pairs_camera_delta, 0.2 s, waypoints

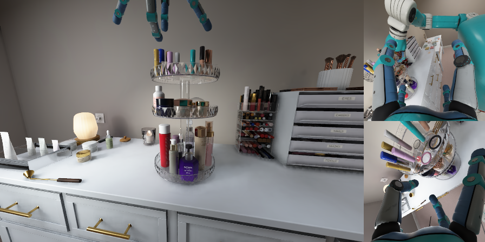R -43 -196 260, -1 56 83, -15 82 -56, 35, tips 0 -24 123, 96 0 108, 0 24 123, -96 0 109. L -201 -195 61, 97 15 19, 22 -23 -95, 126, tips 0 73 123, 73 0 123, 0 -73 123, -73 0 123. Camera 295, 0 -98 -19

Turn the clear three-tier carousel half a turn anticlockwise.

R: position x=-2 y=+2 z=+11 rotation rx=-2.7 ry=+3.4 rz=+2.6 grip=+1 thumb thumb_x=+0 thumb_y=+0 thumb_z=+0 index index_x=+0 index_y=+0 index_z=+0 middle middle_x=+0 middle_y=+0 middle_z=+0 ring ring_x=+0 ring_y=+0 ring_z=+0 | L: position x=+0 y=+0 z=+0
